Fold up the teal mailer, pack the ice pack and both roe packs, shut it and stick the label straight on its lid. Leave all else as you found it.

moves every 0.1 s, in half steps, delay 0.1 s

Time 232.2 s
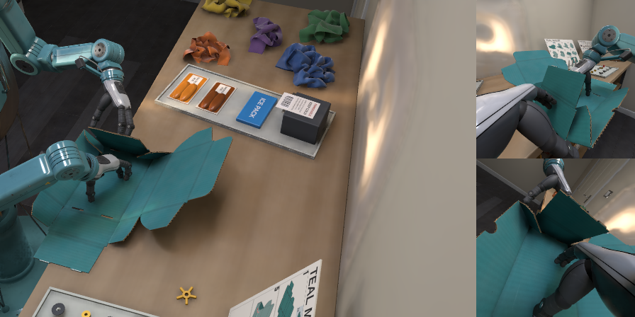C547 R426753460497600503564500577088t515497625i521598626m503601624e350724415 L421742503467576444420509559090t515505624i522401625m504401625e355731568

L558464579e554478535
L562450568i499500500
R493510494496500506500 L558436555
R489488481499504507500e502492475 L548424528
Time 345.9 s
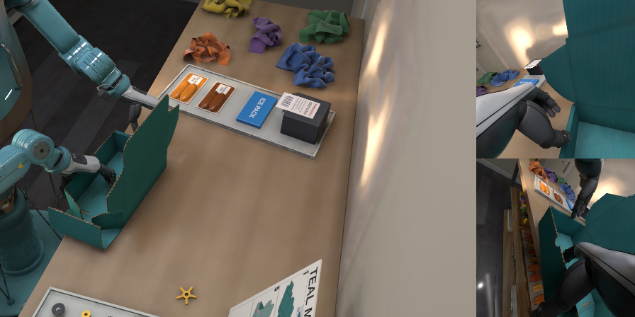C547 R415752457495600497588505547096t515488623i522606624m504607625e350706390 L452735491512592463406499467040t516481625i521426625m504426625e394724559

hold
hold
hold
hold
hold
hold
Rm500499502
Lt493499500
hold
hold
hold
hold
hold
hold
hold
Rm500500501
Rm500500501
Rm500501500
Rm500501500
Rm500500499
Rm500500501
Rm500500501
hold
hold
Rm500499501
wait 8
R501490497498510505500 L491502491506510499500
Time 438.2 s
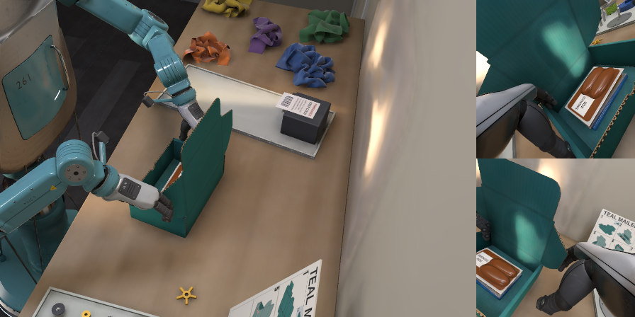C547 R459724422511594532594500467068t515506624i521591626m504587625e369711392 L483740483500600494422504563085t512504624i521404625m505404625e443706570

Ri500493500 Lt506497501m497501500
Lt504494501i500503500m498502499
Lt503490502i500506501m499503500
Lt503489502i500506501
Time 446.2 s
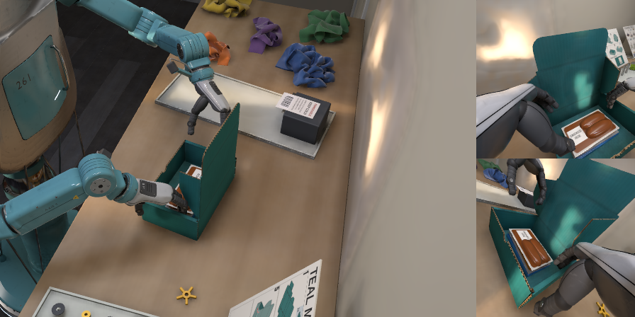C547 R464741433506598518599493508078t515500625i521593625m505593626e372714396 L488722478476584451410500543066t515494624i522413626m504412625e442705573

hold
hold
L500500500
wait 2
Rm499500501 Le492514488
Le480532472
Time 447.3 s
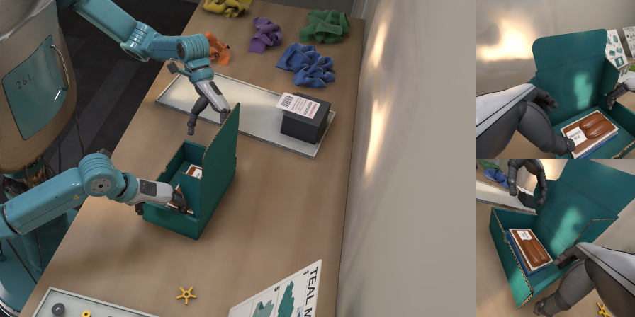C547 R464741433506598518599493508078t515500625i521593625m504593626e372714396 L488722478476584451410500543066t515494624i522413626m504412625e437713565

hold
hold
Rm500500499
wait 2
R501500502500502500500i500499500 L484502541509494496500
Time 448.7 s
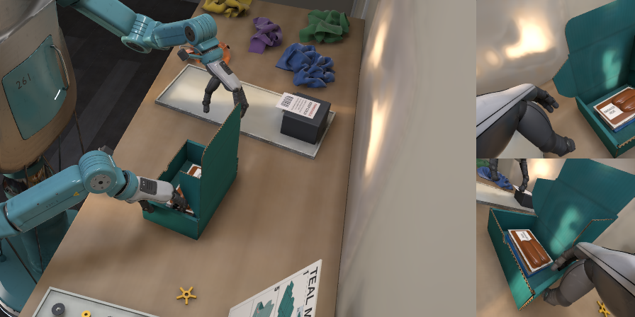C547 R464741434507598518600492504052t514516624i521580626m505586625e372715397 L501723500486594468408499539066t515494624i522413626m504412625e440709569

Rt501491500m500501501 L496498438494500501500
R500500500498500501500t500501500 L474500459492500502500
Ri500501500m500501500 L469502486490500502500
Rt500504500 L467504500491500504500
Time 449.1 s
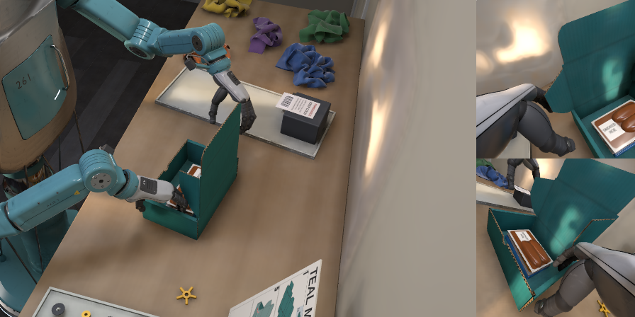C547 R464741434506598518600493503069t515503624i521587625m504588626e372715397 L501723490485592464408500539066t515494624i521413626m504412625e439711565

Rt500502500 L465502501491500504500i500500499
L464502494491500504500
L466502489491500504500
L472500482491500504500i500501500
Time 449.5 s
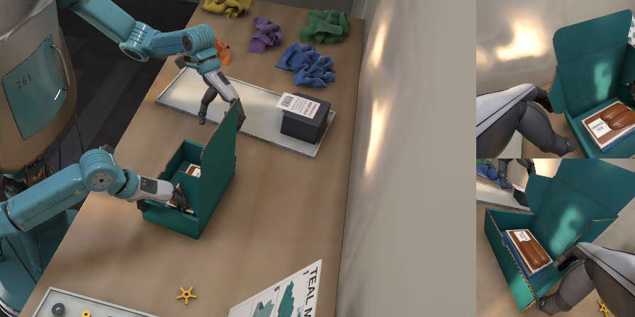C547 R464741435506598518600493503067t515506624i521587625m504588625e372715397 L494723490483589459408500538067t515494624i521412625m504412625e436714567

L476500476491502504500
L482498471491502504500i501502501
Rm500499500 L488498468491502504500i501503501
Rt501501501 L495498465491502504500i502503501
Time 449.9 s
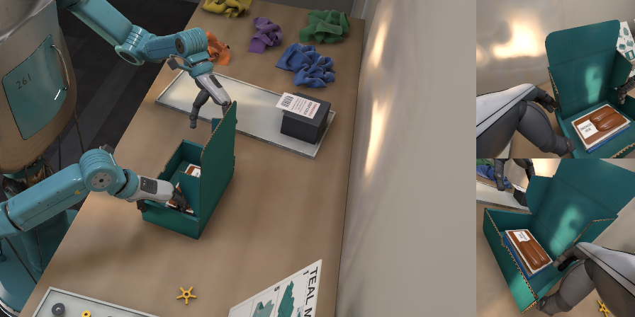C547 R464741434506598518600493503067t514506624i521587625m504588625e372715397 L489723485480586452408500538067t515494624i520411625m504412625e433717564

L497500466491502504500
Rt502502501 L501500478
L500500491
Rt501502500i500498500m500499500
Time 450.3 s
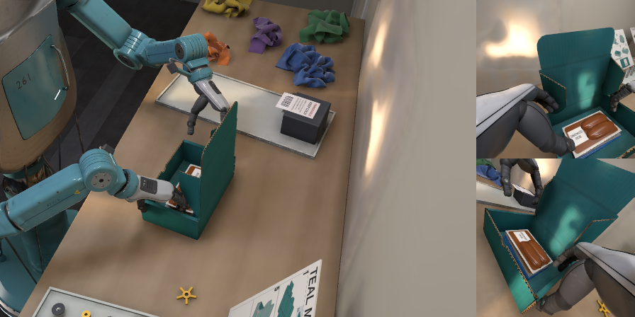C547 R464741434506598518600493503067t514506625i521587625m504587625e373715397 L489723480478583449408499539065t515494624i521415626m504412625e433717561

Rt501507500i500495500m500497500 Li501499500
Rt501513499i500491500m500495499 Li501498499
Rt501513499i500492500
Rt501508499i500497500m501498499 Li501497499
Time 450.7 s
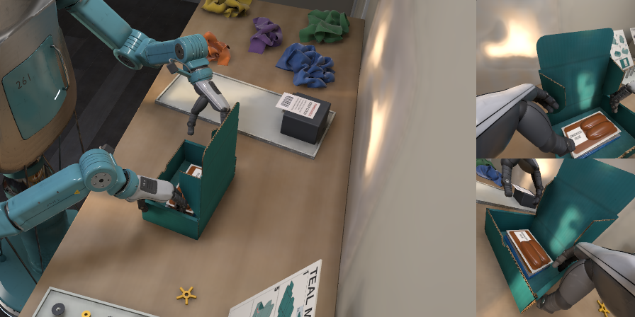C547 R464740435506598518600493503059t515510625i521583625m504586625e373715397 L489723479478583449408500539066t515494624i521415626m504412625e433717561

Rt501500500i500502500 Li501498500
Rt501497500i500505500m501500500
Rt501495500i500505500m500501500 Li500498500
Rt501495500i500504500 L501500493498502501500i500498500
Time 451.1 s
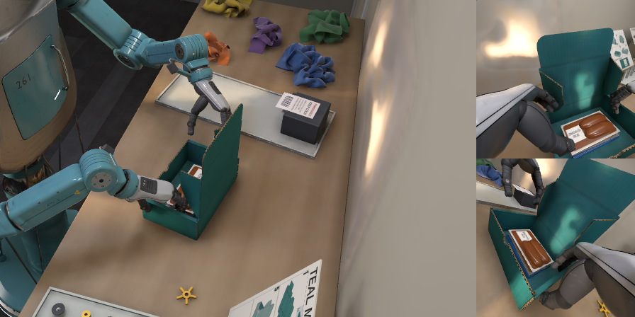C547 R464741435506598518600493503054t515515624i521581625m504585625e373715397 L489723479478583449408500539066t515494624i522413625m504412625e433717561

Rt500495500i500503500 L501500484496504502500t500499500i500501500m500501500
L517500508500504500500t500493500i500508500m500507500
Rt500499500i500500499m500498500 L540496548507504497500t500488500i500513500m500512500
R496486502500498500500t500497500i500502500m500501500 L547494564516502492500t500488500i500513500m500512500
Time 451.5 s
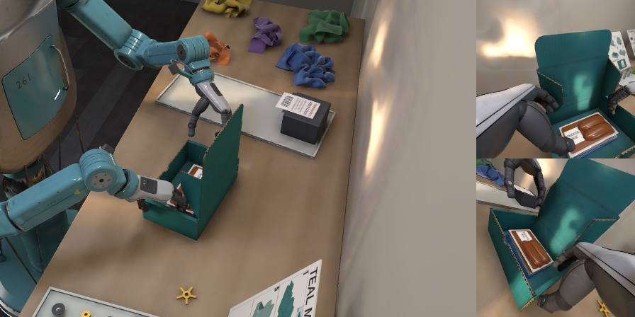C547 R464741435506598518600493503062t515509624i521585626m504586625e373715397 L490723479477582448409500541063t515493624i522416625m504414625e434716561

R492464506500496500500 L538492553525500488500t500489500i500512500m500512500
R480446496499496498500m500502500 L519474535530498484500t500490500i500511500m500512500
R469440481500496500500 L503452525531498481500t500491500i500504500m500507500
R457444458500496500500m500502501 L483430516524500480500t500495500i500504500m500505500
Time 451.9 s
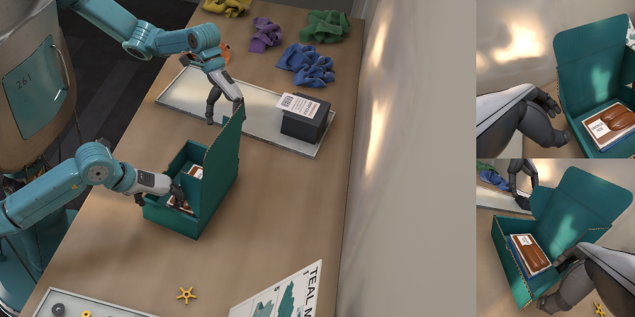C547 R461733434507598518600492505065t515507624i521587625m504587625e372712394 L498719491485592465409501541030t515477625i521433625m504431626e441709566

R449448438t500501500i500499500m500500501 L469414510516500482500t500496500m500503500
R459454431505500497500m500499500 L462406493514500483500t500499500i499500500m500501500
R486458436516504492500t500502500 L466406474513498481500t500491498i499505499m500504499
R516468449525506488500t500503500i500499500 L476418447512498479500t500499500i500499500m500501500
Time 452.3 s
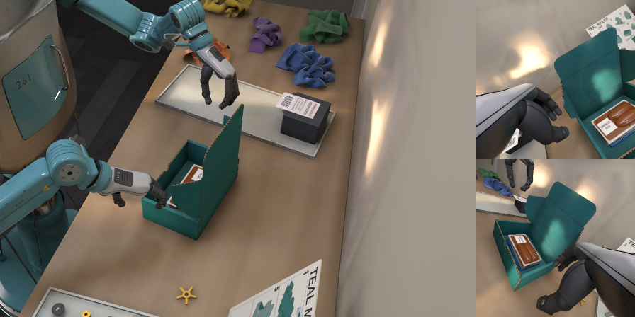C547 R453723424508598519599491506065t515507624i521587625m504587626e364707386 L493703493497597476409508541023t516473625i521435625m504435625e445704565

R537476461530506484500t500508500i500495500m500498500 L483428426510498480500t500493498i500504499m500503499
R546482470531508481500t500503500i500497500m500497500 L487434416510496480500t500502501i500499501m500499501
R548482471531508481500t500506500i500496500 L488436413510496478500m500499500e529432425
R549482473532508483500t500499500i500499500m500499500 L497448409509498481500i500499501e529416443
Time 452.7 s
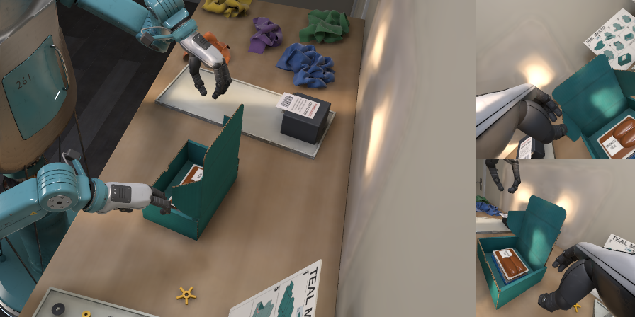C547 R461716415521589540598478497057t515512624i521583625m504585625e362708385 L489686477514598485410519540017t516469624i521436625m504437625e454690546

R549482473532508483500t500501500i500499500m500499500 L512464406507500486500e524408452
R550482475533508480500t500508500i500494500m500496500 L529482405503500492500e510426445
R549482473533510480500t500501500i500497500m500497500 L541496408e496452434
R535488481522508485500t500505500i500496500 L533502434
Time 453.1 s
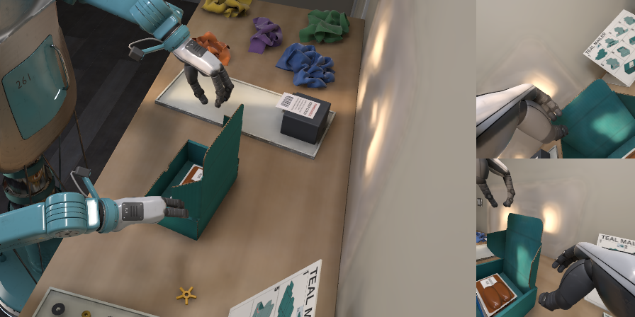C547 R472712410534573559594468485049t515516624i521580626m504582625e366711390 L493679458523597490412525540020t515471625i521436626m504436625e456674534

Rt500497500i500501500m500498500 L515502471
R503498501t500497500
R498500501500500500500m500499500
hold
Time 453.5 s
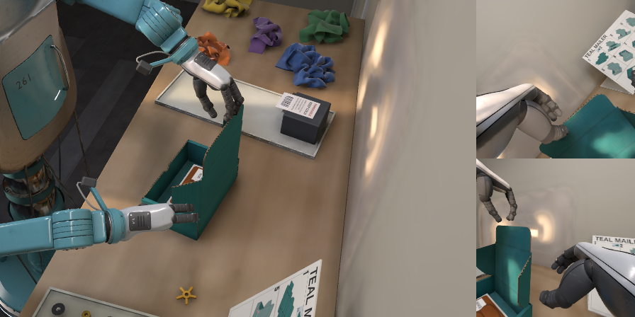C547 R475710408539568563592465481049t515516624i521579626m504580625e367711391 L496679452523597490412526540020t515471625i521436626m504436625e455673531

hold
L500502500
hold
L505508496
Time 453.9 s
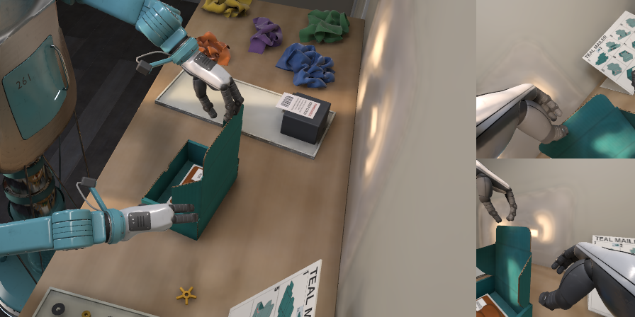C547 R475710408539567563592465481051t515514624i521579626m504580625e367712391 L496679452523597489412526540020t515471625i521436626m504436625e455673531

L511516490
L509524491
L505530496
L502534499
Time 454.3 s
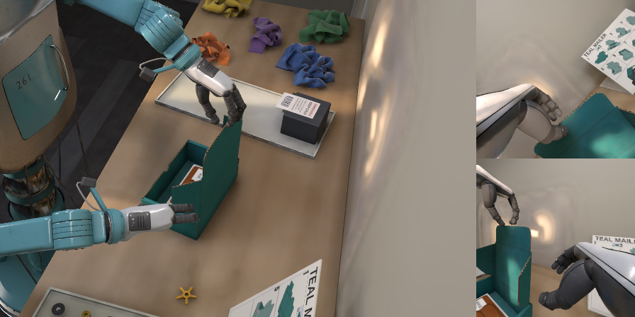C547 R475710408539567563592465481051t515514624i521579626m504580625e367711391 L498684450523597489412526540020t515471625i521436626m504436625e455675531

L500534500
L500524500
hold
hold
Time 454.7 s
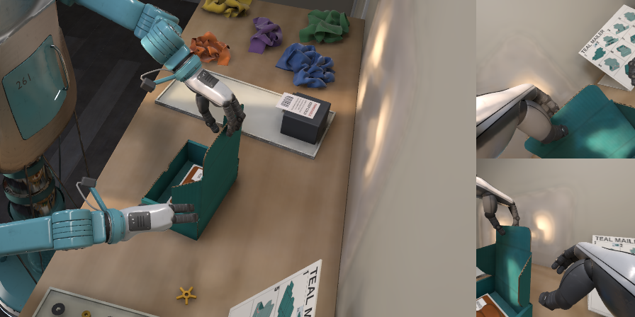C547 R475710408539567563592465481051t515514624i521579626m504580625e367711391 L498689450523597489412526540020t515471625i521436626m504436625e454678532

Lt500498500i500502500m500501500
Lt500494500i500506500m500505500
hold
Lt500494500i500506500m500505500
Lt500494500i500506500m500505500
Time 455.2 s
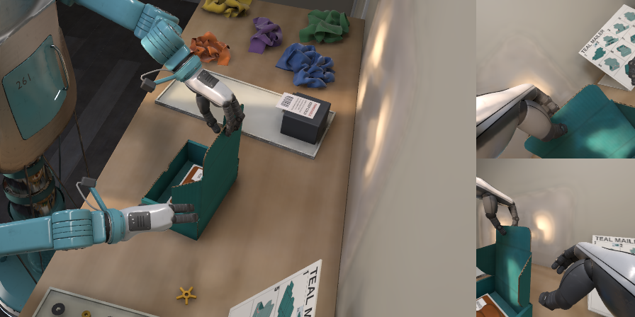C547 R475710408539567563592465481051t515514624i521579626m504580625e367711391 L498689450523597489412526540012t516467625i521440626m504439625e454678532

Lt500495500i500506500m500505500
Lt500495499i500507499m500505500
Lt499495499i500504499m500505500
Lt500497499m500503500
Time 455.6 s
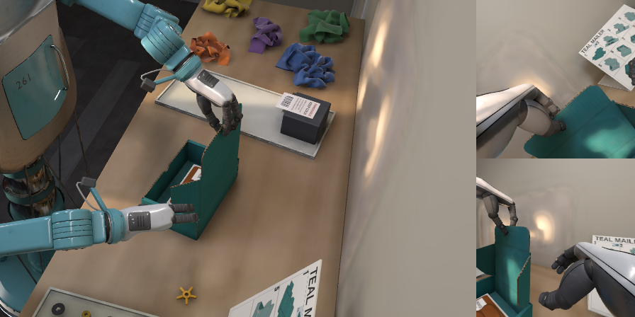C547 R475710408539567563592465481051t515514624i521579626m504580625e367711391 L498689450523597489412526540001t516462625i521446626m504445625e454678532

Lt501487496i499509497m500502498
Lt502478491i499515494m500505496
Lt503472487i498518491m500507495
Lt503474488
Li496518491m501508496
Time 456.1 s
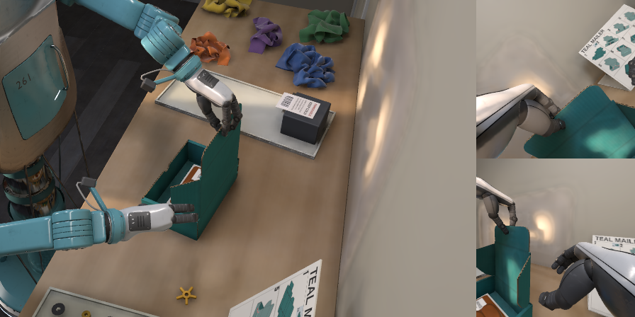C547 R475710408539567563592465481051t515514624i521579626m504580625e367712391 L498689450523597489412526540000t516459624i524448626m504446625e454678532

hold
Li494518492
hold
hold
hold
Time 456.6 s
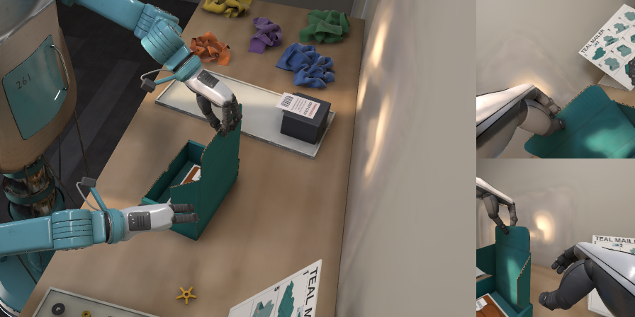C547 R475710408539567563592465481051t515514624i521579626m504580625e367711391 L498689450523597489412526540000t516459624i523447626m505446625e454678532

hold
hold
L501498502
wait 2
L500498500
R500500500
L496498502497500495500
L486500504492500482500
L476504509487500471500
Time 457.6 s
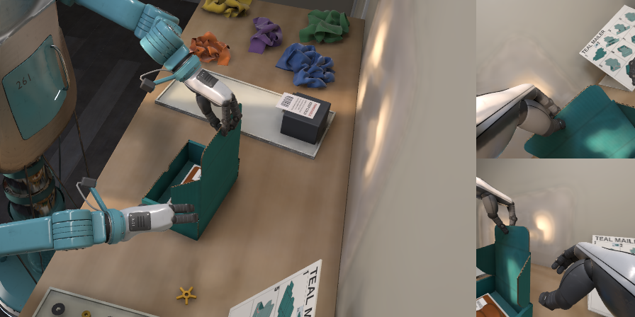C547 R475710408539567563592465481051t515514624i521579626m504580625e367711391 L498689450526596488413529539000t516459624i523447626m505446625e454679532

L472508511484500466500
L472508511486500465500e496538539
L474510510486500465500i497519490e495534537
L476512509484500466500
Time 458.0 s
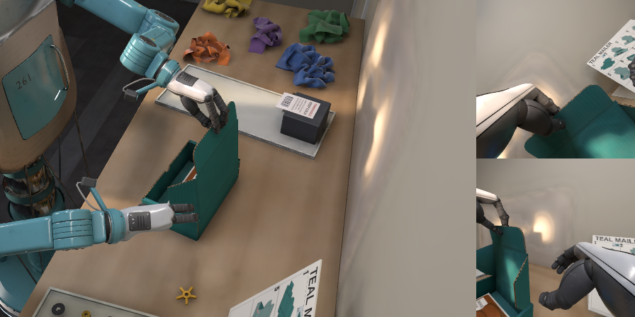C547 R475710408539567563592465481051t515514624i521579626m504580625e367712391 L492690453552582477425557534000t516459624i522447626m505446625e453689542

L478514510484500466500
L480518509484500466500
L483520510484500466500
L485522509485500463500
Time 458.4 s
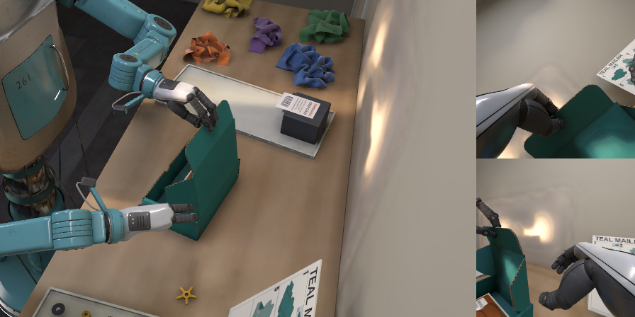C547 R475710408539567563592465481051t515514624i521579626m504580625e367712391 L489691454568566469439575527000t515458624i520446626m505445625e451695546

L486526509485500463500e481532522
L484530508486500469500
L480538509491500480500t505476489i500521491
L478546510t503484494i500514495m500506497
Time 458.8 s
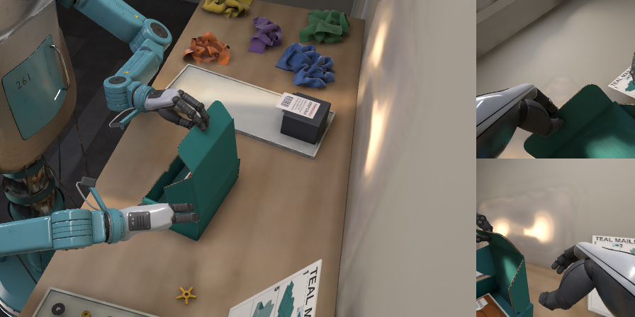C547 R475710408539567563592465481051t515514624i521579626m504580625e367712391 L485694456581544462459590518000t515458624i520446626m505445625e447702551

L485546507503500503500t501497499i500504499m500502499
L495542503507500510500t500502500i500500499m500500499
L500536500509498514500t500502500i500499499m500499500
L500530500507498515500t500499499i500501499m500501500
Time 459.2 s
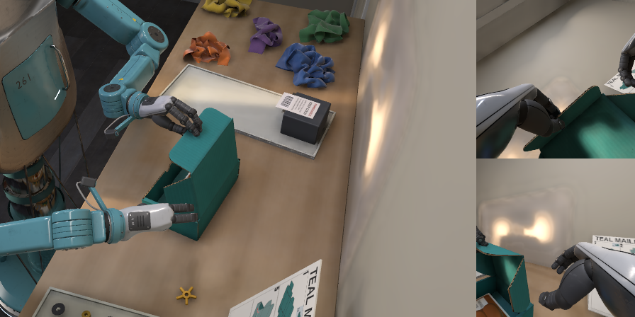C547 R475710408539567563592465481051t515514624i521579626m504580625e367712391 L481701457580547463457588520002t515460624i520443626m505443625e444706553

L500526500508500516500t500499500i500501500m500500501
L500526500508500516500t500503500i500498500m500497500e502496499
L502530499508500516500t501510500i500492499m500492499
L504530498509500515500t501504499i501498498m500499498
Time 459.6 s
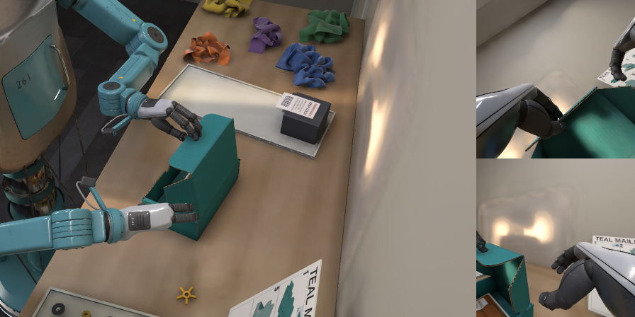C547 R475710408539567563592465481051t515514624i521579626m504580625e367711391 L480705458575555465449583523013t515465625i520438626m505437626e444706553

L504526498509500515500t501508499i501495498m500495499
L504522498508498516500t500504500m499498499
L504524498508498516500t500508500i501492499m499493499
L504524500508500516500i501493499
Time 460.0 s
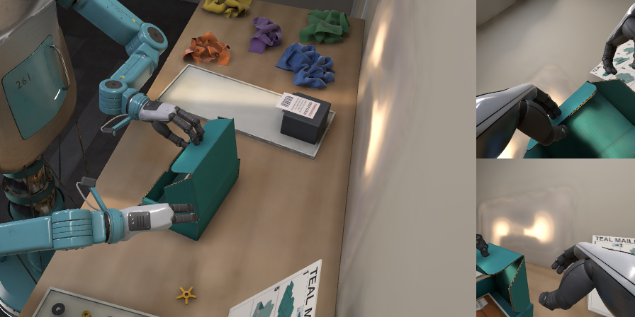C547 R475710408539567563592465481051t515514624i521579626m504580625e367711391 L480709458570563468443578526025t515471624i521433625m504430625e444706552

L506522499508500516500t500507500i501492499m500493499
L508522498508500516500t500506501i501493500m500495500
L508522498508500516500t500506500i500496501m500496500
L506520499508500516500
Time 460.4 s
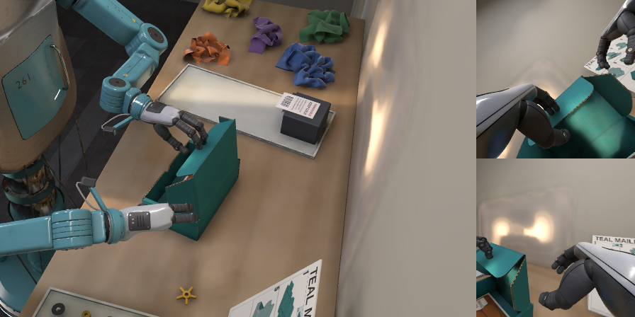C547 R475710408539567563592465481051t515514624i521579626m504580625e367711391 L480713458563572470435569530044t515480624i522422624m504419624e444706552

Lt500502500i499502501m500501501
L504508500504498505500m500503501
Li500505501m500505501
Lm500505500
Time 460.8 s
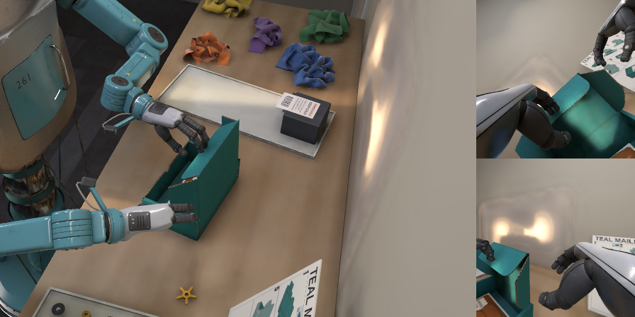C547 R475710408539567563592465481051t515514624i521579626m504580625e367711391 L480713457560575472432567531046t515482624i521422625m504421625e444706551

Li500504500m500504500
Li500504500m500501500
Li499504500
Le490512498
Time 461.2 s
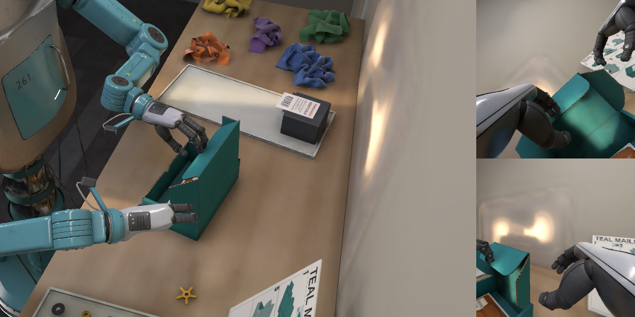C547 R475710408539567563592465481051t515514624i521579626m504580625e367711391 L481713457560575472432566531043t515482624i521424626m504425625e444706551

Li500503499e469536495
L504506500i500503499e452552491
Le443554487
Le439550482
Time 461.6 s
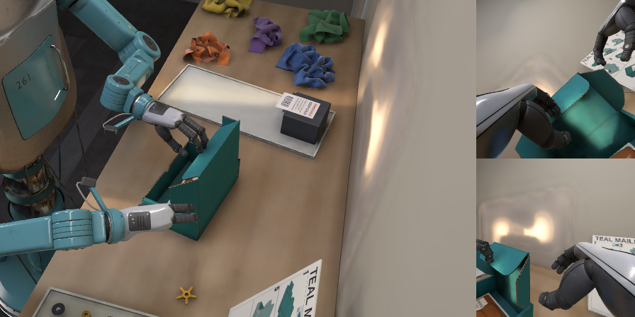C547 R475710408539567563592465481051t515514624i521579626m504580625e367712391 L481714457560575472432566531042t515482624i521427625m504425625e436715550

Le435548479
Li501500500e442540479
Li500499500
hold
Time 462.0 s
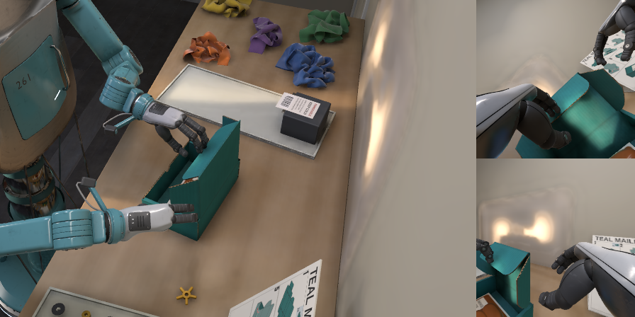C547 R475710408539567563592465481051t515514624i521579626m504580625e367712391 L481714457560575472432566531042t515482624i521427625m504424625e426722546

Li500499500
Li500499500
Li500499500
L502504504i500498501
L481482522500502504500m501501500
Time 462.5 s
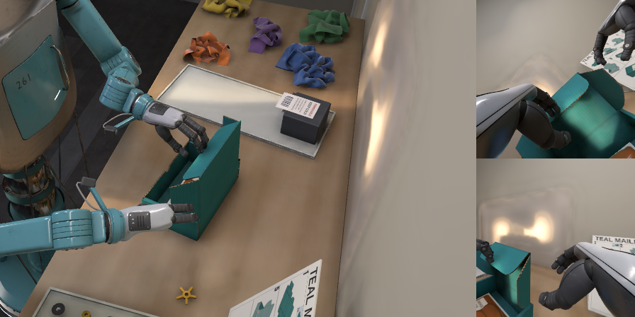C547 R475710408539567563592465481051t515514624i521579626m504580625e367712391 L481714457560575472432566531042t515482624i521426625m504424625e425722546

L464458545499506507500
L478454561497514512500
L509468566494522520500i500501499
L528478566493526523500m499500500
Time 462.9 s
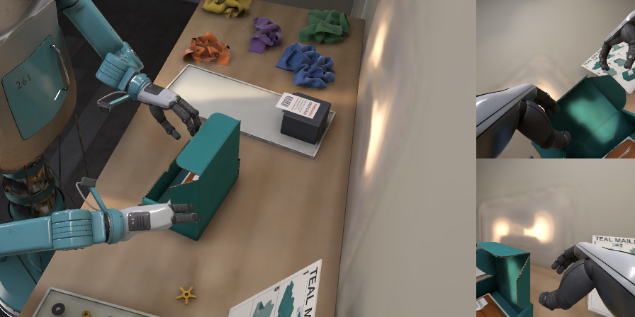C547 R475710408539567563592465481051t515514624i521579626m504580625e367712391 L476706467553578467430562535043t515482624i521424626m505425625e426723552

L536482563491526524500
L537484560491526524500
L537488560492528526500
L539496561490526527500
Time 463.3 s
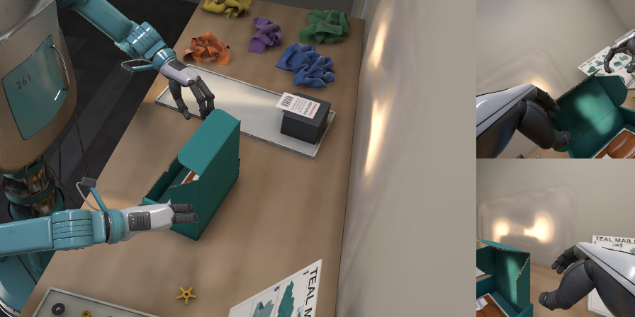C547 R475710408539567563592465481051t515514624i521579626m504580625e367712391 L483703480531583454428552546042t515482624i521425625m504425625e432716571

L542504562486524526500
L546514562484522527500
L550522561484520527500t500501500i500499500m500499500
L560526549482518528500
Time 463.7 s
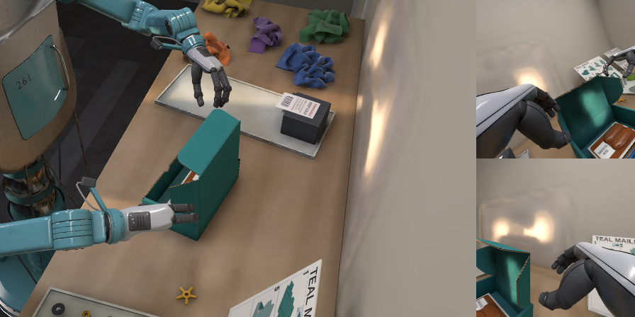C547 R475710408539567563592465481051t515514624i521579626m504580625e367712391 L491705493506582443427543554042t515482624i521425625m504425625e435706588

R501500502 L568526532480516529500t500502500i500498500m500497500
R508500516 L577520500481514526500t500503500i500497500m500497500
R517500536501502502500 L581516465483512521500t500502500i500498500
R521500545 L557510434487510515500t500503500i500497500m500498500
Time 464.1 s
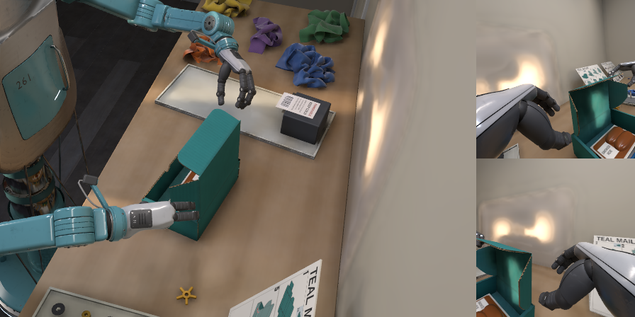C547 R477710412539568563592466480051t515514624i521579626m504580625e369712392 L508709495482571432426536557048t515484624i521422625m504422625e442702581

R522498547500502500500t500501500m500499500 L524508418493506510500t500501500i500499500m500499500
R519498546 L497504427497502503500
R518500544499500498500i500499500 L483502444498500501500t500499500i500501500m500501500
R518500543499498498500t500504500i500497500m500499500 L478502457499502498500
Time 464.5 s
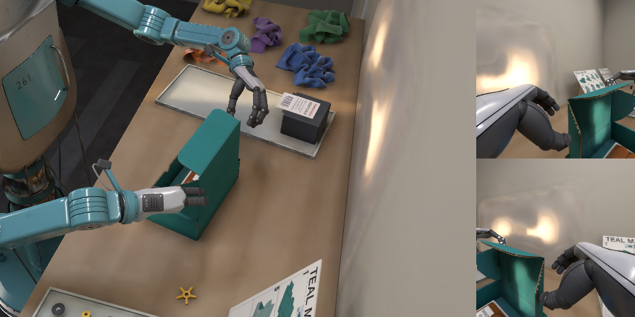C547 R480710420539568562592466480050t515514624i521579626m504579625e372713395 L510710481477568430426534558050t515486624i521421625m504421625e446701570

R515500542500498496500t500502500i500498500m500498500 L478500462497502497500t500497500i500502500m500502500
R500504533500496491500t501503500i500498500 L474504477493504494500t501496500
R482510524500494487500t501509499i500494499m500496499 L470510496491506491500t501490499i500506500m500503500
R469516519500492485500t502517497i500489498m500494498 L466514511489506490500t502482497i499511499m500506499
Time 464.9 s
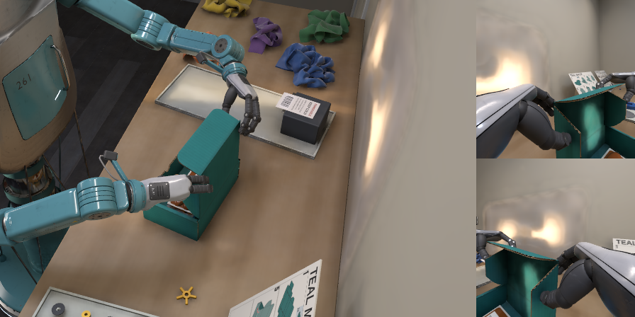C547 R481711428541565563590460482044t514518624i521577625m504577625e372716399 L504711475477566428430540559044t515482624i521423625m504423625e444705568

R466518516500492485500t502521495i500486497m500493498 L466518516489506490500t502478495i499514498m500508498
R466522516500494485500t502514497i500490498m500496499 L466524516489506490500t502487497i500508498m500505498
R469524514499496487500t501506499i500493499m500496500 L469524514490506492500t501496500m500504500
R480518509498496492500t501498501i500496500m500498501 L480518509493504494500t500502501i500503500
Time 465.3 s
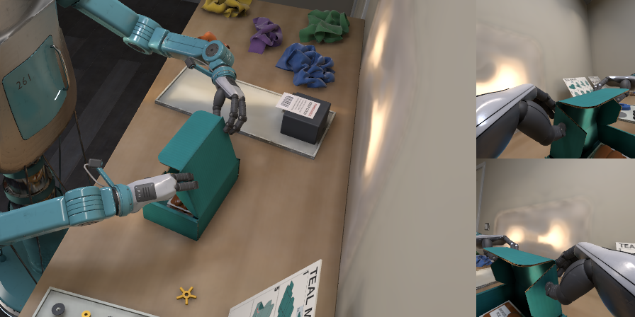C547 R475714431545562565586451486022t515533621i521569624m504571623e366719400 L497714478479562424435549558021t515466621i521432624m504430623e439710571

R493508503501498497500t500496502i500498501 Lt500505502i500500501m500501501
Rt500495502i500500501m500500501 Lt500505502
R501502502m500499501 Lt500503501m500501500
Ri500499500 Lt501502501
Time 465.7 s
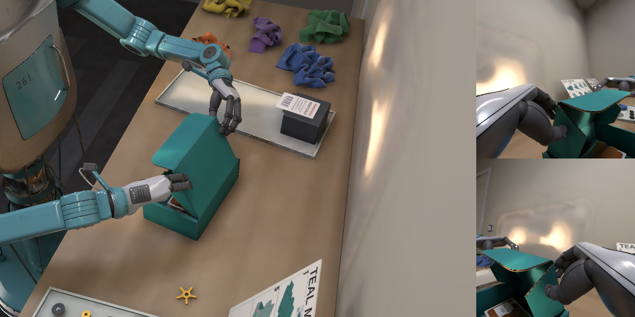C547 R473716432546560565585449487025t514529623i522569625m504569625e362720400 L496716479479561423437551558025t515471623i521432625m504431624e436713572

R501502502 L498500501
R497506503499498498500t501498501 L495506503497502499500t501502500
R488516508499496494500t501496501i500501500m500502500 L486514504497502497500t501504501i500498501m500497501
R482524508500496491500t501493501i500504500m500505500 L479522507494504496500t501507501i500495501m500495501
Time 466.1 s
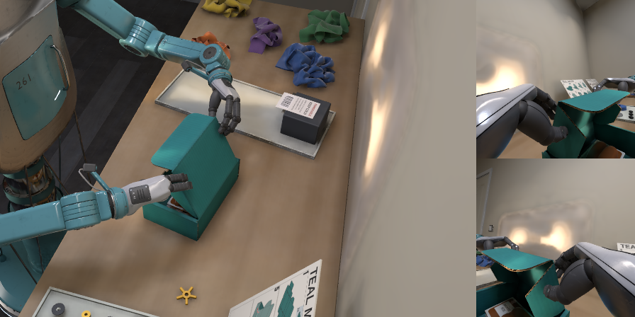C547 R472717433546560566584447489027t514527624i522569625m504568625e361721400 L495717479479560423437552558027t515473624i521431625m504432625e434714572

R480526509499496489500t501493500i500505500m500506500 L480526509492504493500t501508501m500494501
R482528508499496489500t501493500i499504500 L482528508490504493500t501507500i500496500
R484528508500496491500t501495500 L483530506490504493500t500505500
R487524506501496493500 L487524506t501504500
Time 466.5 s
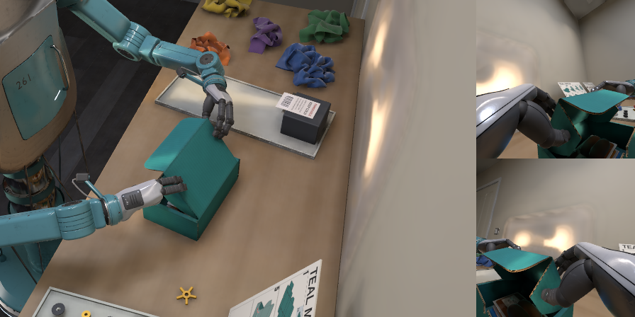C547 R469722434549556567580441491041t514519624i521575625m504574625e356723403 L491722481479556420442559556041t515481625i521425626m504426626e429718572

R494514505500498496500t501498500 L493514503498502496500
Li500500499
Ri500499500 L500502500500500500500t501500499i500501499
Rt501500500
